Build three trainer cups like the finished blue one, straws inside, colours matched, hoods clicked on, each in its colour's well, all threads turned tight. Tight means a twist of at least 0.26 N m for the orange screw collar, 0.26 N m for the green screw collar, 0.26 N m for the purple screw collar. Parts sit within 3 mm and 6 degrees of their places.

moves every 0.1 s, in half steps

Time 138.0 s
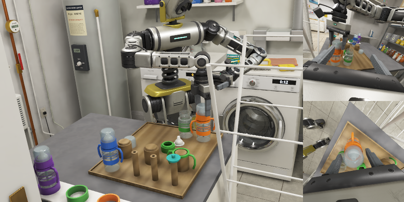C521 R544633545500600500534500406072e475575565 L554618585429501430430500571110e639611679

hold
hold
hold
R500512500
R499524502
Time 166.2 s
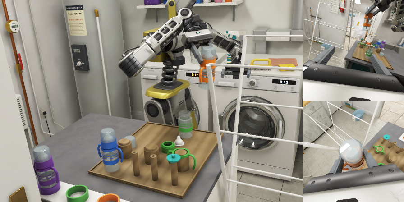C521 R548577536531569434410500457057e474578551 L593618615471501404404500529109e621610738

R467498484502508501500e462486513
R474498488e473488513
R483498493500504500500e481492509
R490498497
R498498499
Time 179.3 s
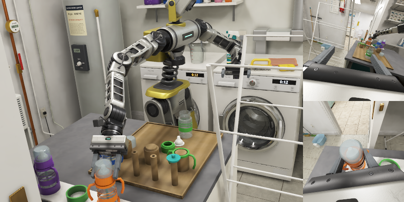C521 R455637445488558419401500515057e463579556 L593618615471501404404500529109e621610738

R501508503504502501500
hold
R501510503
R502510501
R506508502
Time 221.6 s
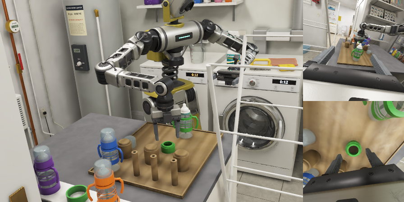C521 R505652528500600501599500514072e446590568 L572618595444501417417500556109e635610704

hold
hold
hold
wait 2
R500514500
R500530500497498501500
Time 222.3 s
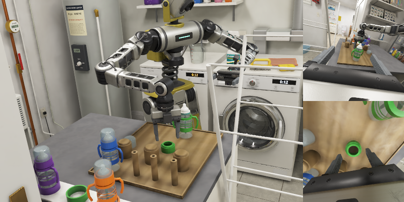C521 R505653528500600500599500514072e446590568 L572618595444501417417500556109e635610704

R500538500
R500536500500500500500
R500534500
R500530500
R500518500
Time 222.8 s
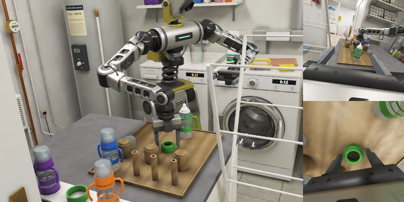C521 R505662528500600500599500514072e447593569 L572618595444501417417500556109e635610704

R500506500
hold
R500500500500500500460
R500500500500500500460
R500500500500500500460
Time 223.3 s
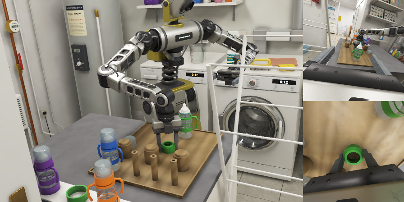C521 R505663528500600500599500514057e447593569 L572618595444501417417500556109e635610704

R500500500500500500490
R500500500500500500490
R500500500500500500490
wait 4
R503476503500496500500
R508450509500490500500
R518426524500474500500
R528412538500458500500
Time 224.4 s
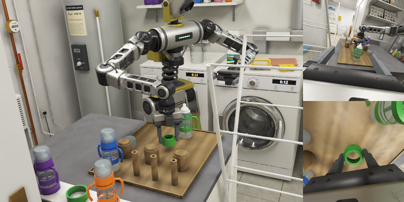C521 R507654531500600500597500524057e446591568 L572618595444501417417500556109e635610704

R534402546500450500500
R537398549500446500500
R537396551502444501500e515474486
R538402552502442501500
R543428557502436501500
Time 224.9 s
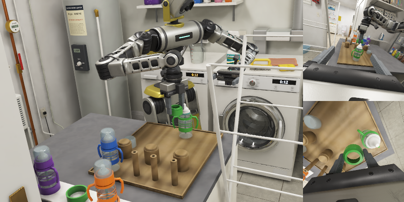C521 R517626544500600499574500568057e449584565 L572618595444501417417500556109e635610704

R546456560502432501500
R540482552500440500500
R531498541500456500500
R518504524500476500500
hold
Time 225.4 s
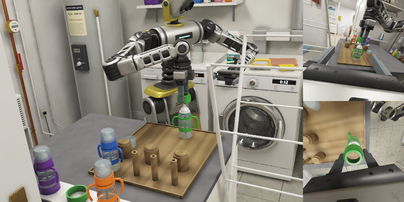C521 R526621556500600499535500594057e456585562 L572618595444501417417500556109e635610704

hold
hold
hold
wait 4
R500522500
R500544500500498500500
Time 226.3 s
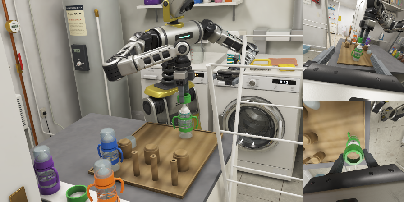C521 R526623556500600499535500594057e456585562 L572618595444501417417500556109e635610704

R500550500
R500542500
R500526500
hold
hold
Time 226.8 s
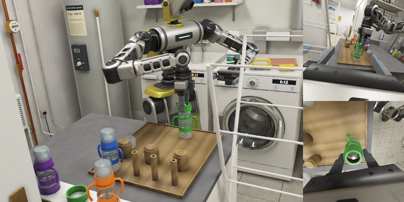C521 R526632556500600500534500594057e455588563 L572618595444501417417500556109e635610704

hold
R500502500
R500506500
R500508500502502501500
R500508500
R502510501
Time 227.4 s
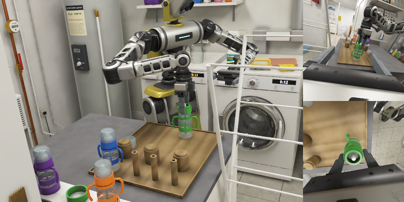C521 R526633556500600500535500594057e455589564 L572618595444501417417500556109e635610704

R500510500
R500510500
R500508500
R499506502
R499504502
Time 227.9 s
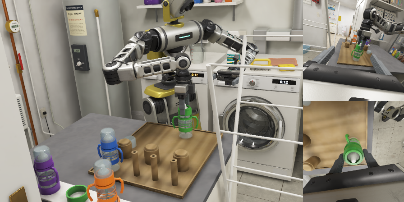C521 R526636557500600500535500594057e455589564 L572618595444501417417500556109e635610704

hold
hold
hold
R500500500500512500500
R500504500500532500500
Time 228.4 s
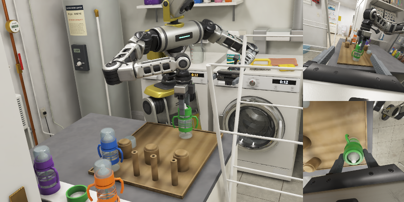C521 R526636557500600500541500591057e455590564 L572618595444501417417500556109e635610704

R500508500500556500500
R501506498500578500500
R500506500502590501500
R500506500502594501500
R499506502500596500500
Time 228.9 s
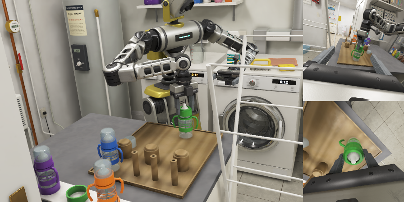C521 R526636556500600500593500538057e455591564 L572618595444501417417500556109e635610704

R499506502501596498500
R500508500501596498500
R500508500503596499500
R500508500503596499500
R499506502500596500500
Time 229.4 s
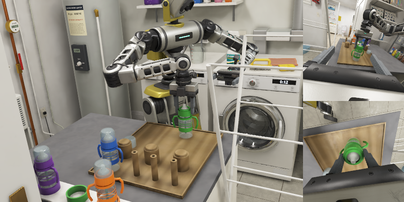C521 R526636556500600500588500452057e455592564 L572618595444501417417500556109e635610704

R499506502500596500500
R500508500501596498500
R500506500501596498500
R500506500500596500500
R500506500500596500500
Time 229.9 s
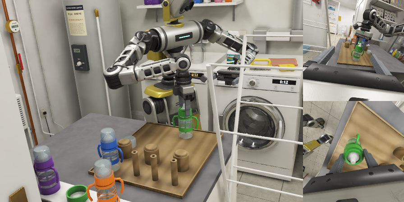C521 R526637556500600500518500402057e456594565 L572618595444501417417500556109e635610704

R500508500501596498500
R500508500501596498500
R500506500500596500500
R499506502502596501500
R499508502502596501500
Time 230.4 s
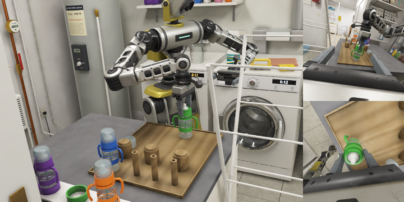C521 R526637556501600500435500424057e456596565 L572618595444501417417500556109e635610704

R499508502500596500500
R499506502502596501500
R500506500502596501500
R500508500502596501500
R499508502502596501500
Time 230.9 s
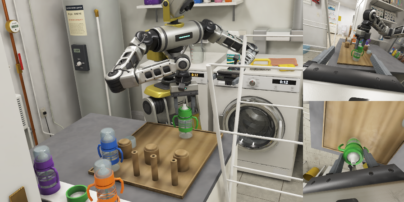C521 R526637556500600500400500503057e457599566 L572618595444501417417500556109e635610704

R499508502502596501500
R499508502502596501500
R499508502502596501500
R499506502502596501500
R499508502503596499500
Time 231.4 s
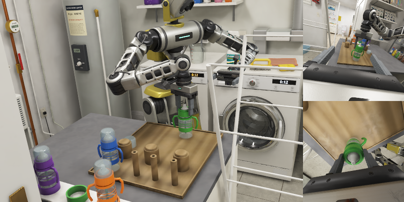C521 R526637556500600500439500579057e458602567 L572618595444501417417500556109e635610704

R499508502503586499500
R499508502502568501512
R500508500502542501500
R500508500502518501500
R500498500
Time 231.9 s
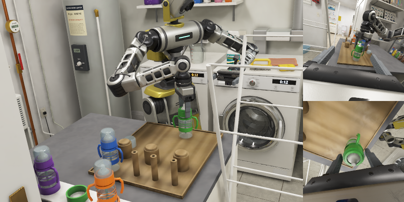C521 R526638556500600501478500598069e458604568 L572618595444501417417500556109e635610704

R499490502
R500488500500486500500
R500490500500466500500
R500496500500442500500
R500498500498422499500
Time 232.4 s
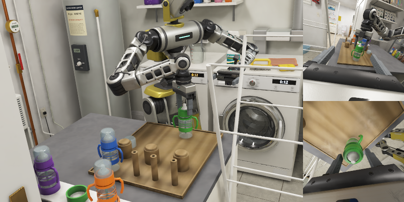C521 R526636557500600500448500586069e458602567 L572618595444501417417500556109e635610704

R500498500498410499500
R500500500500406500500
R500500500500406500500
R500500500500408500500
R500500500500408500500
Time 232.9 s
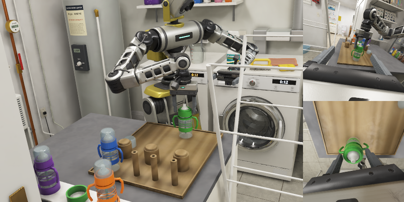C521 R526636557500600500401500516069e457599566 L572618595444501417417500556109e635610704

R501500498500408500500
R500500500500408500500
R500500500500406500500
R500500500501406498500
R500500500501408498500
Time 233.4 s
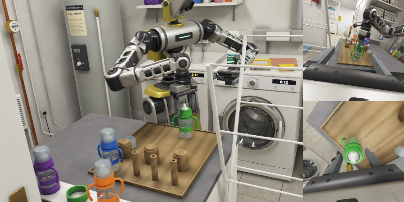C521 R526636556500600501424501435069e456597566 L572618595444501417417500556109e635610704

R500500500498408499500
R500500500498406499500
R500500500500406500500
R500500500500408500500
R500500500500408500500
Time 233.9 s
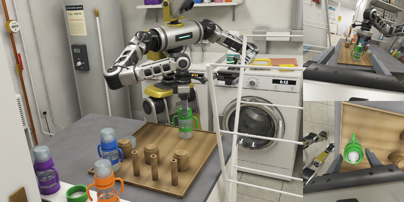C521 R526636556500600500500500400069e456595565 L572618595444501417417500556109e635610704

R500500500500406500500
R500500500500406500500
R500500500500408500500
R500500500500408500500
R500500500500408500500
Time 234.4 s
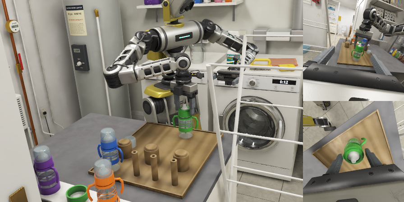C521 R526636556500600500576500435069e456593565 L572618595444501417417500556109e635610704

R500500500500406500500
R500500500500406500500
R500500500500408500500
R500500500500408500500
R500500500501406498500
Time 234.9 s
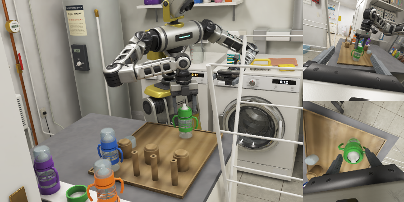C521 R526636556500600500599500516069e455592564 L572618595444501417417500556109e635610704

R500500500501406498500
R500500500500408500500
R500500500498408499500
R500500500498408499500
R500500500500420500500
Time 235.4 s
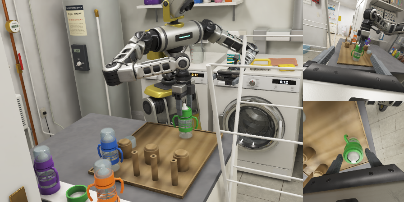C521 R526636557501600500553499585069e455591564 L572618595444501417417500556109e635610704

R500500500500438500460
R500500500500464500460
R500500500500488500460
R500502500500498500490
R500504500500500500490
R500506500500500500490
R500508500
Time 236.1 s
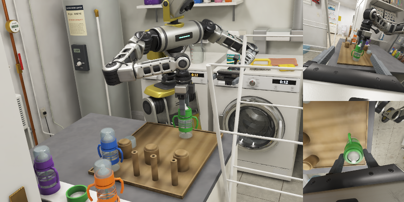C521 R526636556501600501532499595057e455590564 L572618595444501417417500556109e635610704

hold
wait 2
R500508500499508502500
R500508500499528502500
R500508500500552500500
R498508499500574500500
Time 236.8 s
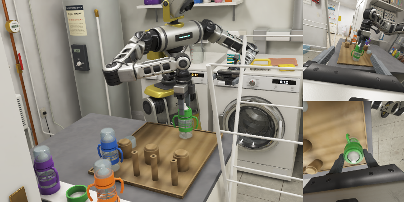C521 R526636556501600500550499587057e455591564 L572618595444501417417500556109e635610704

R500508500500590500500
R500508500499594502500
R500508500502594501500
R498508499502596501500
R498508499502596501500
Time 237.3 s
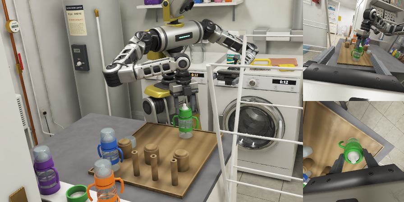C521 R526636556501600500598499521057e455592564 L572618595444501417417500556109e635610704

R500508500502596501500
R499508502502596501500
R497508501502596501500
R498508499502596501500
R498510499502594501500
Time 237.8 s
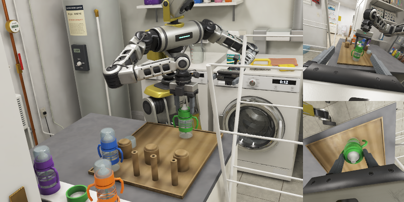C521 R526636556501600500579499438057e455594565 L572618595444501417417500556109e635610704

R497508501502594501500
R497508501502596501500
R499508502502596501500
R499508502502596501500
R499508502502596501500
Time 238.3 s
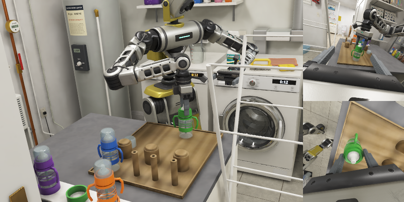C521 R526636556501600499504499400057e456596565 L572618595444501417417500556109e635610704

R497508501502596501500
R497508501503594499500
R499508502503594499500
R499508502504596501500
R499508502504596501500
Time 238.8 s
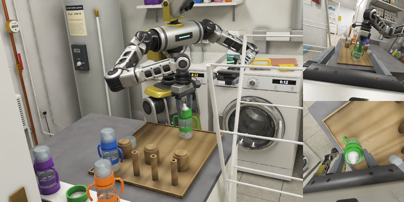C521 R526636556500600499426500433057e457598566 L572618595444501417417500556109e635610704

R499508502503596499500
R499510502503594499500
R499508502503594499500
R499508502503596499500
R501508503503596499500
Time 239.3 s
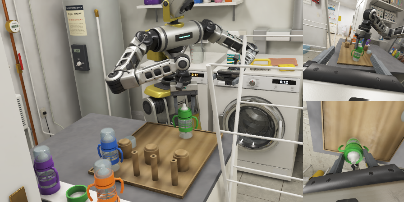C521 R526636556500600500401500513057e457600567 L572618595444501417417500556109e635610704

R502508501503596499500
R502508501500596500500
R500508500500594500500
R500508500501594498500
R500508500501586498500
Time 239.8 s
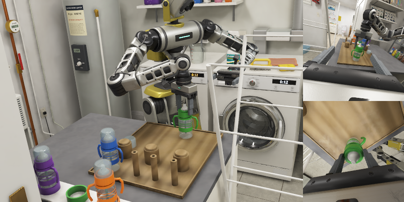C521 R526636556500600500446500584057e458603568 L572618595444501417417500556109e635610704

R500506500500570500500
R500506500500546500512
R500506500500522500500
hold
R500500500
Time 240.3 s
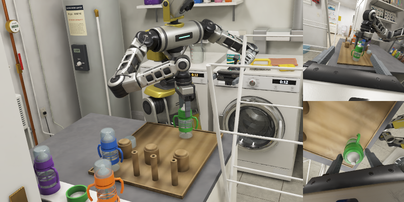C521 R526637556500600501478499598069e459605568 L572618595444501417417500556109e635610704

hold
R500498500
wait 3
R498478499e496484492
R490460499498492499500e487464488
R463464493498464499500e454432492
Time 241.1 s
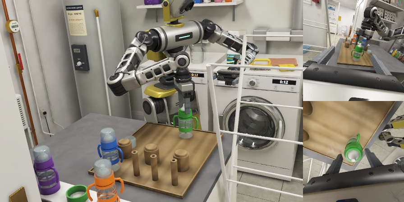C521 R525633556500600500476500597069e458601567 L572618595444501417417500556109e635610704

R435480486500438500500e422420507
R417502483502424501500e410432527
R412522481500416500500
R410532480500414500500
R410534480500414500500
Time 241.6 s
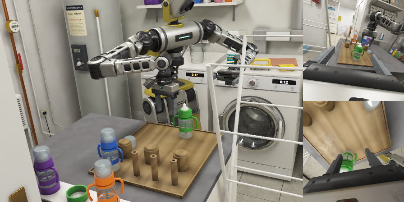C521 R504634552500600500420500560069e436584574 L572618595444501417417500556109e636610704

R412534481500414500500
R412534481500414500500
R410534480500412500500
R410534480498414499500
R414532482498416499500
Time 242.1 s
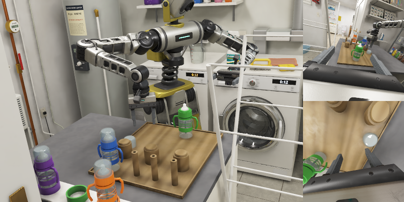C521 R480644546501600500401501484069e424566586 L572618595444501417417500556109e636610704

R422530482499422502500
R438524485499438502500
R455518490500456500500
R476508495500476500500
R492502500
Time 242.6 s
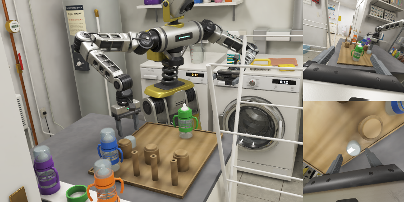C521 R465649543500600500421500439069e422560590 L572618595444501417417500556109e636610704

hold
hold
hold
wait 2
R503518499
R503536499500498500500
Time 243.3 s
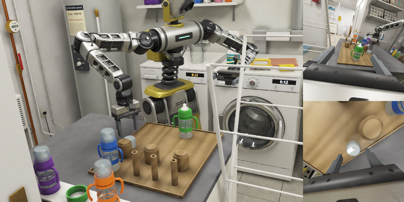C521 R465650543500600500421500439069e422561589 L572618595444501417417500556109e635610704

R500544500
R500542500
R500538500
R501532498
R500520500
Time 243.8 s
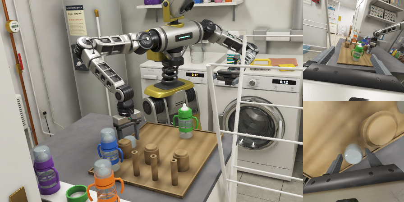C521 R466661543500600500421500438069e424566586 L572618595444501417417500556109e635610704

hold
hold
R500500500500500500460
R500500500500500500460
R500500500500500500460
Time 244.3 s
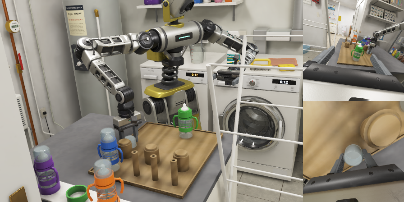C521 R465662543500600500421500438053e424567586 L572618595444501417417500556109e635610704

R500500500500500500490
R500500500500500500490
R500500500500500500490
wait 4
R510476501500496500500
R524452505500488500500
R551438512500472500500
R576434517500458500500
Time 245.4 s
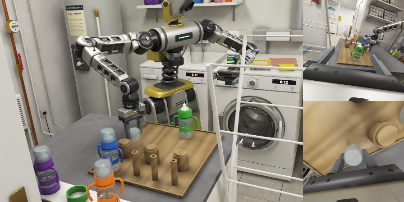C521 R471654544500600500428500430053e424565586 L572618595444501417417500556109e635610704

R595430519500448500500
R598426520500446500500
R600426523500446500500
R600426523500446500500
R600428523500446500500
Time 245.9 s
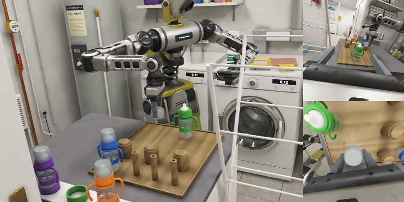C521 R500632551500600499475499403053e431579578 L572618595444501417417500556109e635610704

R600430521500446500500e586564439
R600440521502446501500e599544438
R596456521502448501500e599516445
R578478518500458500500e575496460
R557494513498470499500e549490476
